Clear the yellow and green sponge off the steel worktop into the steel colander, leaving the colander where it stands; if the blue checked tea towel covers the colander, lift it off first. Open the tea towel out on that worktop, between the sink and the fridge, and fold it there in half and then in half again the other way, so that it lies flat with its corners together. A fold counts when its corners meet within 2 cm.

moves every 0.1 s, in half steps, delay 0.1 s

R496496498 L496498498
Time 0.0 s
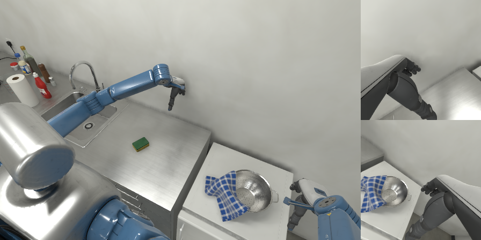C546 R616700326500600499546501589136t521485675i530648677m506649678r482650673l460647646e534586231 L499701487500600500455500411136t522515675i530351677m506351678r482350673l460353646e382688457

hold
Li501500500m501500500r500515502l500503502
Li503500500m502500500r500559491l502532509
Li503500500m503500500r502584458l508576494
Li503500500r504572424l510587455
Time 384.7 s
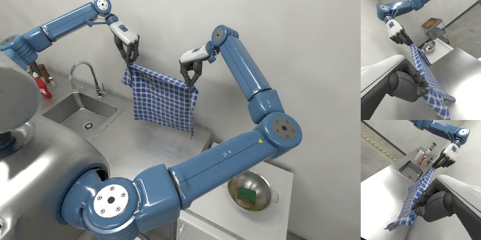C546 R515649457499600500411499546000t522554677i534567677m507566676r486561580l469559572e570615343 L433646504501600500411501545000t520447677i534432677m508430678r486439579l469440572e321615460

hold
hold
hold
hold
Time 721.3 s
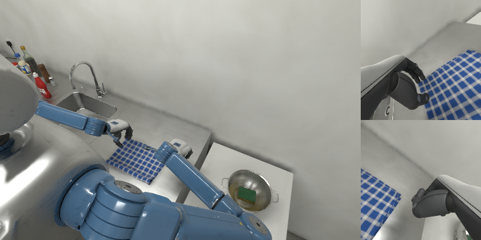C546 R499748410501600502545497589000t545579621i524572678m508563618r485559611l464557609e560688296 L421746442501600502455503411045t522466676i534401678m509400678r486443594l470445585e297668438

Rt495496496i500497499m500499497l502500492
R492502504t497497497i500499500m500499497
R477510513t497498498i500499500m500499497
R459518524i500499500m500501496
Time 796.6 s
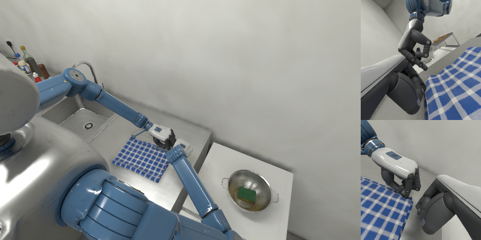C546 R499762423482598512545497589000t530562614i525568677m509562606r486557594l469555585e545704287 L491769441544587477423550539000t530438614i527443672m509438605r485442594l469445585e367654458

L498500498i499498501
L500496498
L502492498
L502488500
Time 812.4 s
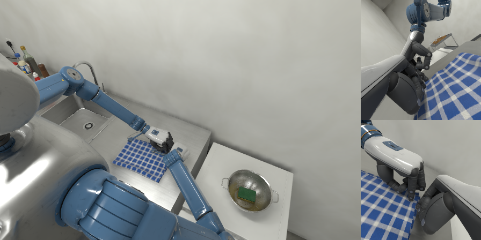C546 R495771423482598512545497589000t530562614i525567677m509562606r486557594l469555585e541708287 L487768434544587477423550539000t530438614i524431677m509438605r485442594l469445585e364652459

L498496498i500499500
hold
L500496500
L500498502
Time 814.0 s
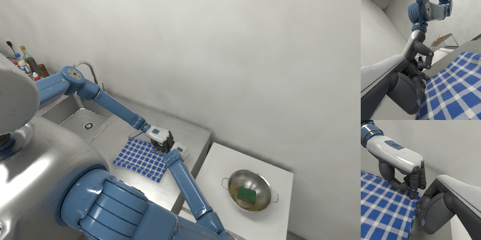C546 R495771423482598512546497589000t530562614i525565675m509562606r486557594l469555585e541708287 L488768436544586477423550539000t530438614i525432676m509438605r485442594l469445585e365652459

L498498500i500502499
Ri500498499 Li499500500
Ri500499499 Li499498500
Li500499500
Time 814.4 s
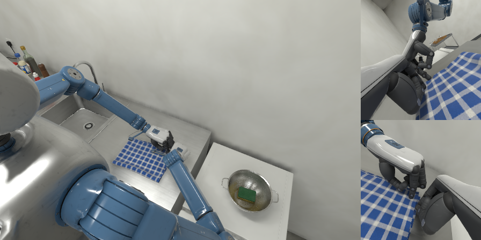C546 R495771423483598512546497589000t530561614i525562675m509562606r486557594l469555585e541708287 L488768436544586477423550539000t530438614i525434676m509438605r485442594l469445585e365652459

Ri500502500 Li500498500
Ri499504501 Li500502500
Ri499505501 Li500504499
R500498502i499505501 L498498500i500504499
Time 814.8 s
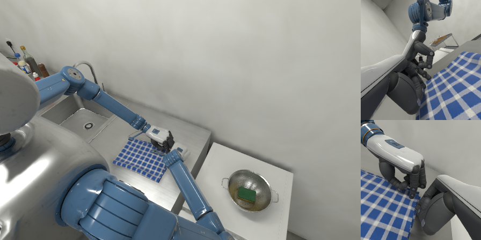C546 R495771423483598512545497589000t530561614i525563675m509562606r486557594l469555585e541708287 L488768436544587477423550539000t530438614i525433676m509438605r485442594l469445585e365652459

Ri499505501 L498498502i500499500
R500498502i499506502 L500498504i500498500
R500498502i499503501 Li499497501
R500498502i499503501 L500498502
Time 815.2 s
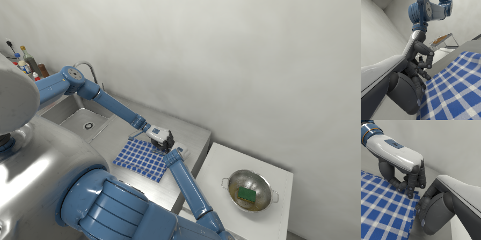C546 R496771424483598512545497589000t530562614i525565676m509562606r486557594l469555585e541708287 L489768437544586477423550539000t530438614i525436676m509438605r485442594l469445585e365652459

R500498502i499504501 L500498502
Li499496501
hold
Ri499505501
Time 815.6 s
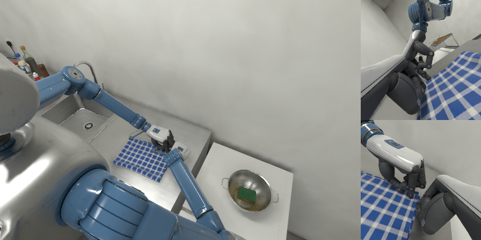C546 R496771424483598512545497589000t530562614i525565676m509562606r486557594l469555585e541708288 L489768438544587477423550539000t530438614i525434676m509438605r485442594l469445585e365652459

Li499496501
Ri499506502 Li499495502
Ri499506502 L496498496
Ri499507502 L496498492
Ri499506502 L496498492i500499500
L496500492i500502499
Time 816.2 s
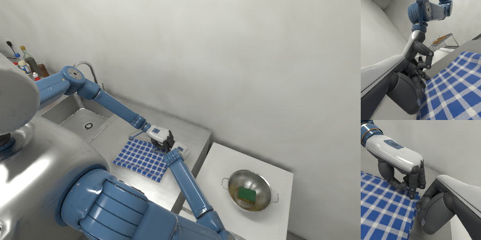C546 R496771424483598512545497589000t530562614i525567677m509562606r486557594l469555585e541708288 L488768437544587477423550539000t530438614i524429678m509438605r485442594l469445585e365652459

R498500500 L496500492
Ri499504501 L496498492i501503499
L496498494i501504499
Ri499503501
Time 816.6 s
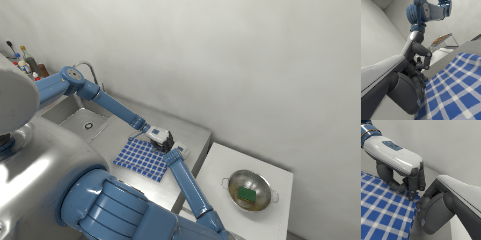C546 R496771425483598512545497589000t530562614i524570677m509562606r486557594l469555585e541708288 L488768436544587477423550539000t530438614i524431677m509438605r485442594l469445585e364652459

Ri499503501 Li500501500
Li499499501
hold
Ri499502501 Li499498500
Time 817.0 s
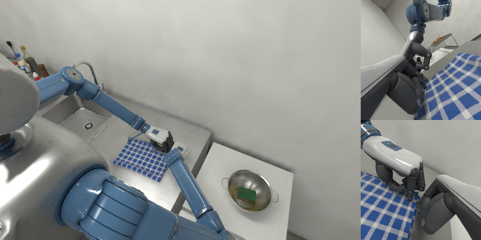C546 R496771425483598512545497589000t530562614i524569677m509562606r486557594l469555585e541708288 L488768435544587477423550539000t530438614i525433677m509438605r485442594l469445585e364652459

hold
Ri500501500 Li499497501
L498498500
Ri500499500 L496498502i499496501
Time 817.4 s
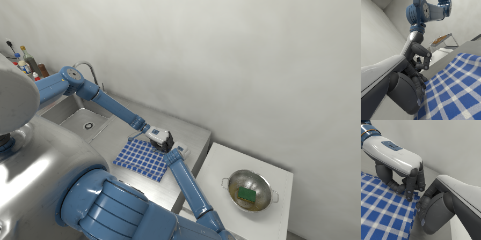C546 R496771425483598512546497589000t530562614i524570677m509562606r486557594l469555585e541708288 L488768435544587477423550539000t530438614i525434676m509438605r485442594l469445585e364652459

L494498504
L494498504
L496498504i499496501
L496498504
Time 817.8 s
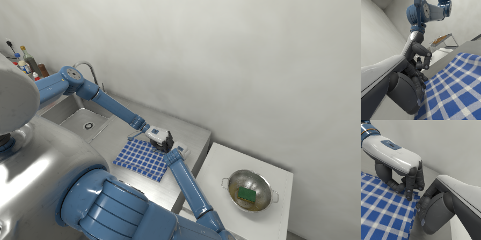C546 R496771425483598512546497589000t530562614i524569677m509562606r486557594l469555585e541708288 L487768436544586477423550539000t530438614i525434676m509438605r485442594l469445585e364652459

L496498504i499495502
L494498504i499494502
Ri500499499 Li499496501
L496498502i500501500
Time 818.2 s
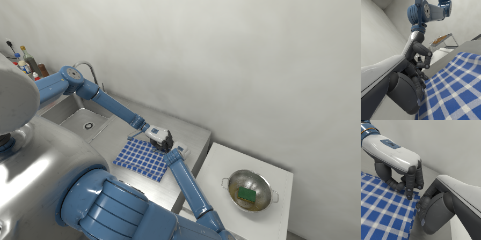C546 R496771425483598512546497589000t530562614i524569677m509562606r486557594l469555585e541708288 L487768437544586477423550539000t530438614i524429678m509438605r485442594l469445585e363652459

Li501503499
hold
hold
Ri500499500 Li500501500
Ri500497499
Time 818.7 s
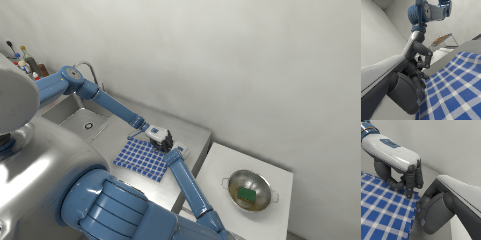C546 R496771425483598512546497589000t530562614i525567676m509562606r486557594l469555585e541708288 L486768438544587477423550539000t530438614i525431677m509438605r485442594l469445585e363652459

Ri501495498 L496500498
Ri501494498
Ri501495498 L496500500
Ri501496498 L494500502i500501500
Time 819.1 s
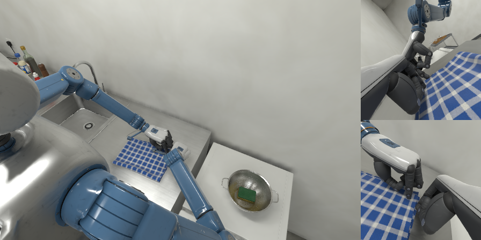C546 R496771425483598512546497589000t530562614i525562674m509562606r486557594l469555585e541708288 L486768438544586477423550539000t530438614i524431677m509438605r485442594l469445585e363652459

R498498498i500498499 L494500502i500502499
Ri499506503 L494498502
Ri498508504 L494498502
Ri499507503 L494500504
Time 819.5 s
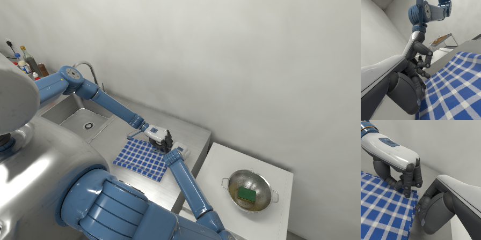C546 R496771424483598512545497589000t530562614i525564676m509562606r486557594l469555585e541708288 L485768439544586477423550539000t530438614i525435676m509438605r485442594l469445585e363652459

L494500504
Ri499504501 Li499497501
hold
Li499497501
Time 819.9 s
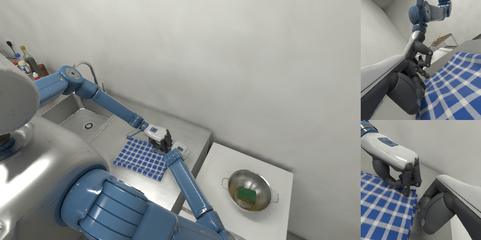C546 R496771424483598512545497589000t530562614i525566676m509562606r486557594l469555585e541708288 L485768439545586477423550539000t530438614i525434676m509438605r485442594l469445585e362652459

Ri499505502 Li499497501
hold
R500496498
R500490498
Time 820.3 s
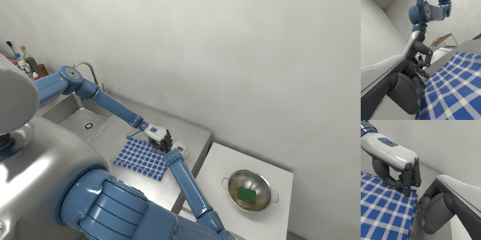C546 R496771425483598512545497589000t530562614i524568677m509562606r486557594l469555585e541708288 L485768439544586477423550539000t530438614i524431677m509438605r485442594l469445585e362651459

R504484498
R508480498i500499500
R516476497i500498499 Li500501500
R524470497
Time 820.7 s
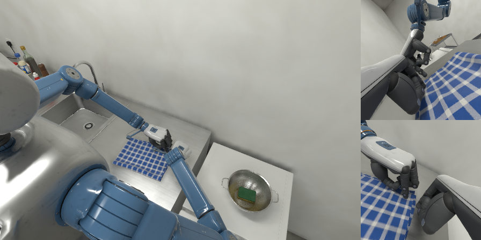C546 R498767424483598512546497589000t530562614i524569677m509562606r486557594l469555585e543706287 L485768439544586477423550539000t530438614i524431677m509438605r485442594l469445585e362651459

R528468497i500499500e528476505
R524472497 Li500501500
R516480499 Li500502499
L502498496
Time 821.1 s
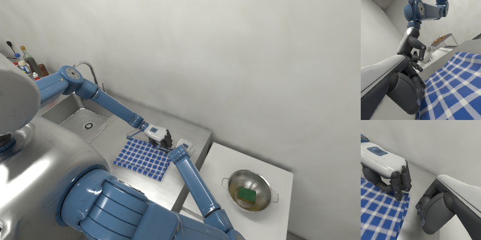C546 R503762424483598512546497589000t530562614i524567677m509562606r486557594l469555585e547703287 L485768439544587477423550539000t530438614i524431677m509438605r485442594l469445585e362652459

L502500494
L502500492
L504500492
L504500492
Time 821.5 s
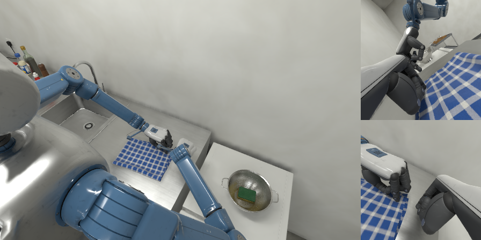C546 R503762424483598512546497589000t530562614i524568677m509562606r486557594l469555585e547702287 L486768438544587477423550539000t530438614i525435676m509438605r485442594l469445585e363652459

L504500492i499497501
L504500492
R498498498 L504500492i499496501
L504500492i499495501
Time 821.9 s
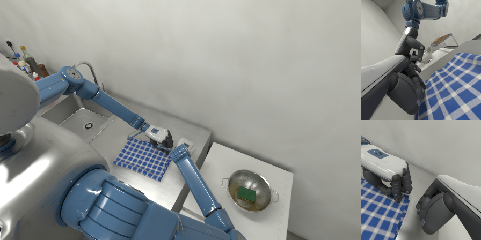C546 R503762424483598512546497589000t530562614i524568677m509562606r486557594l469555585e547702287 L487768437544587477423550539000t530438614i525434676m509438605r485442594l469445585e363652459

R502498502 L504496492
R508498510498500498500 L502490494
R515498519498500496500 L500484498i499494502
R521498525498500494500 L498482500i499495502
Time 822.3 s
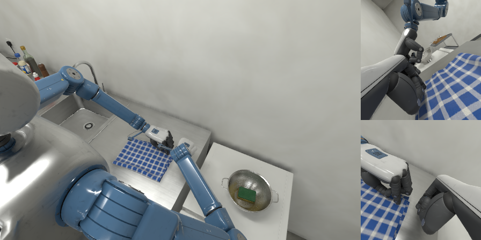C546 R505762425483598511546498589000t530562614i524568677m509562606r486557594l469555585e548702288 L487767436544587477423550539000t530438614i525434676m509438605r485442594l469445585e363652459

R525498529498500494500 L492476502i499497501
R528498533498500494500 L484468507i500501500e496472508
R528496535498500492500 L478464511500498500500
R528498535498500492500 L477466511500496502500
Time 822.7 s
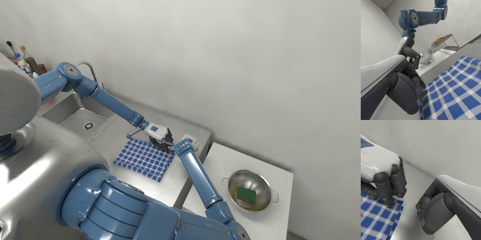C546 R511763432487599509545498589000t530562614i524568677m509562606r486557594l469555585e548702294 L486762438545587477423550539000t530438614i524432677m509438605r485442594l469445585e361648460

R528498533498500492500 L470472509500488506500
R528498533498500492500 L464474510502478510500
R528498533498502492500 L456476506503472514500
R528498533498502492500e500492544 L454476506503470514500
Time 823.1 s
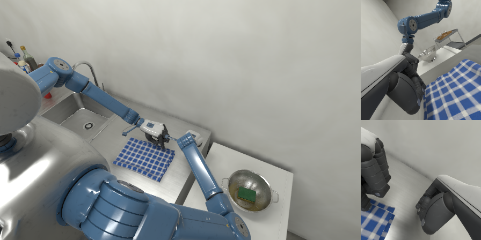C546 R519763441493600506545498589000t530562614i524568677m509562606r486557594l469555585e547701303 L478756441541590485414544528000t530438614i525434676m509438605r485442594l469445585e347642462

R528498533498500492500 L454478508505470514500
R530498535498500492500 L454478506505470516500
R530498533498500494500 L456478506503470516500
R527498531498500494500 L458480506503472514500
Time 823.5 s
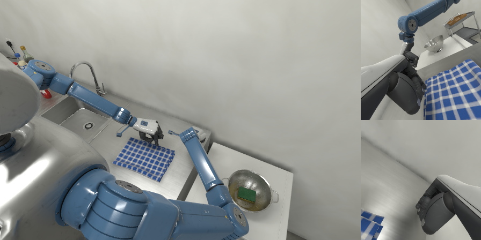C546 R525763447498600504545498589000t530562614i524568677m509562606r486557594l469555585e548700309 L469752443533594494406534511000t530438614i525434676m509438605r485442594l469445585e332645459

R521498525498502494500 L464484506502476510500
R515498517 L474488503502482508500
R510498510500500496500 L486492501502490504500
L496496498502496502500
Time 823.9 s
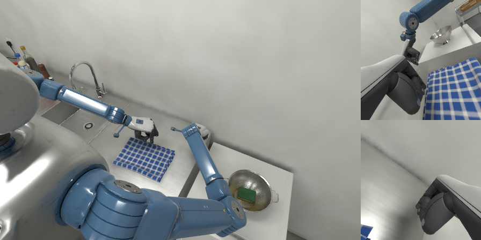C546 R529763452500600502546498589000t530562614i524568677m509562606r486557594l469555585e547699315 L462750445526596500404526495000t530438614i525434676m509438605r485442594l469445585e318653454

hold
hold
L498498498
R494498494502500502500 L502500496500504498500
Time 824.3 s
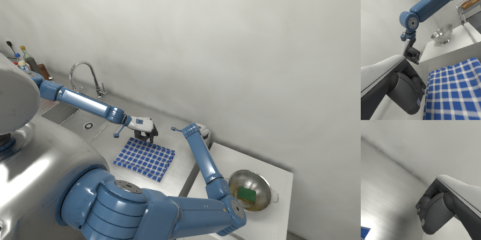C546 R530763453501600502545498589000t530562614i524568677m509562606r486557594l469555585e547699316 L462750445526597501404526495000t530438614i525434676m509438605r485442594l469445585e317654453

R485498489 L508504496500510496500
R477498481502500504500 L518508497500518492500
R469498473504500506500 L528512497497526488500
R460498464504500510500 L532516498497530486500
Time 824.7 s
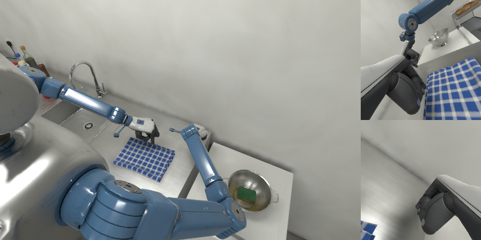C546 R526763450499600503545497589000t530562614i524568677m509562606r486557594l469555585e547700314 L465751444530595498405530504000t530438614i525434676m509438605r485442594l469445585e320651455

R454498460505500512500e500506468 L534516500497532486500
R448498456505500512500 L530514501497534486500
R446498455505500512500 L528514501497532486500
R446500455505498512500 L524518497498526490500
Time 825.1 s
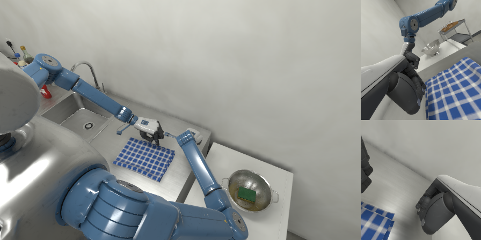C546 R516763442491599507546497589000t530562614i524568677m509562606r486557594l469555585e547701306 L472755444539591488412541526000t530438614i525434676m509438605r485442594l469445585e340638462

R446498459504498510500 L524520493498518494500
R450502462504500510500 L524522491498512494500e552528496
R459506470504500508500 L523526489498508494500e534544490
R467512476 L522530489498506494500
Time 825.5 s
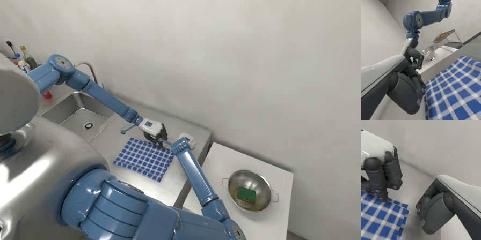C546 R505763434484598511546497589000t530562614i524568677m509562606r486557594l469555585e545705297 L478759443542589481419546536000t530438614i525434676m509438605r485442594l469445585e354639463

R471514479 L522530491498508494500
R473518483 L518528491498506496500e529544489
R477520487 L514520493500504496500e514540489
R486518491 L504516496e508530492
